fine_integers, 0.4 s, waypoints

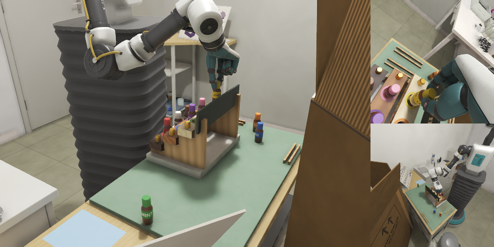R 417 -212 217, 0 0 -100, 29 96 0, 6, tips 16 31 124, 16 60 126, 7 45 63, -10 43 56, -22 42 51. Base. Camera 586 -1083 513, -27 86 -43, 96 29 0
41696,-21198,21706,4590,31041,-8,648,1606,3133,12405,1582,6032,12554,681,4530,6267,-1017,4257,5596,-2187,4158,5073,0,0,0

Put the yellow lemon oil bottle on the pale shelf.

41727,-21099,20143,4613,31042,3,0,1740,4214,12106,1759,4999,12214,678,4491,6286,-1053,4208,5578,-2146,4158,5062,0,-5,0
